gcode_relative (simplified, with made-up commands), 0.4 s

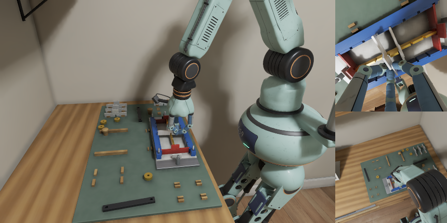R 376 29 918, 1 -11 -99, -83 -56 5, 2, tips 0 -8 145, 10 5 147, -7 2 144. Base. Camera 524 690 1353, -14 -87 -47, -99 15 2

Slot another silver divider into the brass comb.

G91 G1 X-1.4 Y-3.5 Z-1.5 A-0.4 B1.8 C-0.8 S0.0
